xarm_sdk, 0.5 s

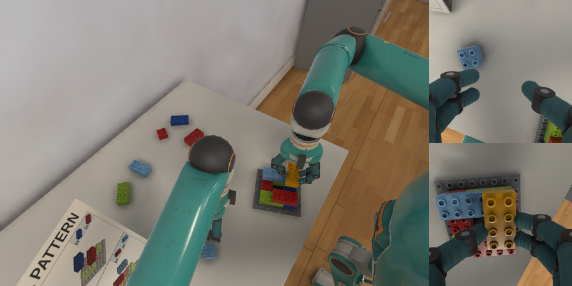R 367 -7 83, -3 -3 -100, -89 -44 4, 25, tips 0 -21 145, 12 21 146, -12 21 146. L 445 211 89, -2 5 -100, 47 -88 -6, 45, tips 0 32 145, 12 -30 146, -12 -30 147. Base. Camera 292 353 640, 43 -44 -79, -76 -65 -5
right.set_servo_cartesian([366.8, -7.4, 83.0, 177.5, -0.8, -63.6])
right.set_gripper_position(171)
right.move_thumb(0.0, -21.4, 144.5)
right.move_index(11.5, 21.3, 146.0)
right.move_middle(-11.5, 20.9, 146.4)
left.set_servo_cartesian([444.6, 211.2, 89.5, -176.8, -0.3, 28.1])
left.set_gripper_position(302)
left.move_thumb(0.0, 31.5, 145.4)
left.move_index(11.5, -30.3, 146.4)
left.move_middle(-11.5, -30.3, 146.8)
base.move(0.0, 0.0, 0.0)

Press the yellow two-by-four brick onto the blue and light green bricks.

right.set_servo_cartesian([359.8, -5.7, 79.2, 177.2, -0.4, -61.1])
right.set_gripper_position(74)
right.move_thumb(0.0, 3.0, 133.8)
right.move_index(11.5, 2.3, 139.1)
right.move_middle(-11.5, 0.9, 138.5)
left.set_servo_cartesian([444.5, 210.7, 89.3, -176.7, -0.4, 28.1])
left.set_gripper_position(304)
left.move_thumb(0.0, 31.7, 145.6)
left.move_index(11.5, -30.7, 146.5)
left.move_middle(-11.5, -30.7, 146.9)
